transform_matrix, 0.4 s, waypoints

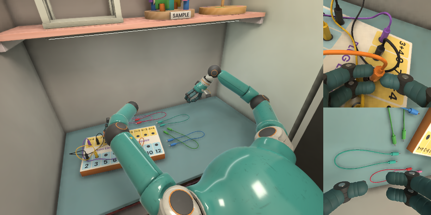R 604 -255 172, 34 41 -85, -10 91 40, 22, tips 0 -20 129, 12 19 131, -12 19 131. L 712 268 72, 20 70 -68, 97 -7 21, 6, tips 0 12 130, 12 -12 132, -12 -10 130. Base. Camera -77 373 716, 72 -44 -54, -55 -84 -4
right matrix: -0.936 -0.104 0.337 0.604 0.048 0.909 0.413 -0.255 -0.350 0.403 -0.846 0.172; gripper: 0.022; thumb: 0.000 -0.020 0.129; index: 0.012 0.019 0.131; middle: -0.012 0.019 0.131
left matrix: -0.097 0.975 0.202 0.712 0.708 -0.075 0.702 0.268 0.699 0.211 -0.683 0.072; gripper: 0.006; thumb: 0.000 0.012 0.130; index: 0.012 -0.012 0.132; middle: -0.012 -0.010 0.130
base: 0.000 0.000 0.000

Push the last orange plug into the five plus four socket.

left matrix: -0.098 0.975 0.202 0.711 0.708 -0.075 0.702 0.268 0.699 0.212 -0.683 0.068; gripper: 0.002; thumb: 0.000 0.010 0.129; index: 0.012 -0.008 0.130
